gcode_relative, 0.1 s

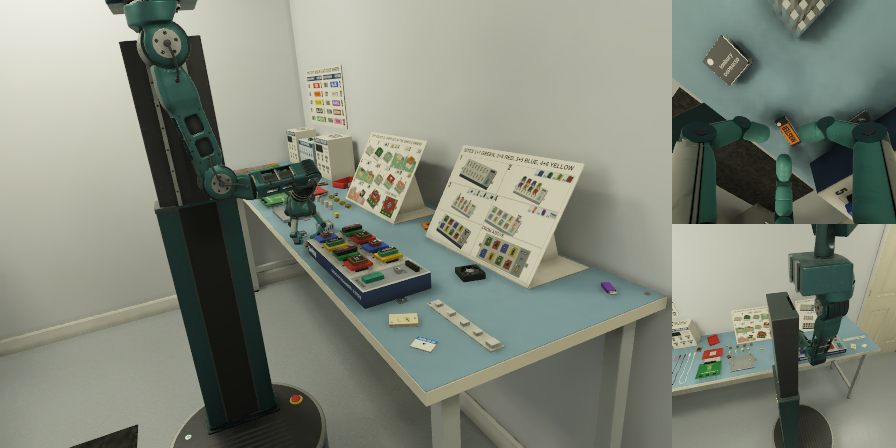R -33 298 17, 0 0 -100, 95 30 0, 36, tips 0 -26 136, 23 13 136, -23 13 136. Base. Camera 1252 -23 509, -90 30 -32, 35 93 -11

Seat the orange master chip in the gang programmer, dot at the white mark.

G91 G1 X0.4 Y0.5 Z-4.3 A0.0 B0.0 C0.0 S35.8
